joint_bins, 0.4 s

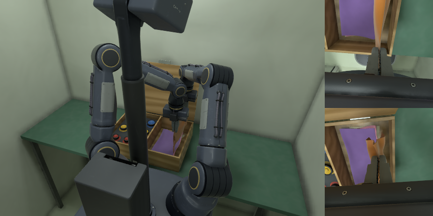R joints -29 49 -4 69 -16 72 33, 534 1 214, 0 0 -100, 0 -100 0, 2. L joints -40 28 -1 107 -18 59 50, 355 2 214, 0 0 -100, 0 -100 0, 2. Torso joints 512. Base. Camera -418 -210 846, 79 28 -54, 34 -94 0

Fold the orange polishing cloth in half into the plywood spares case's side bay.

130 135 127 134 127 114 130 0 131 137 125 137 124 109 129 0 128 128 128 128
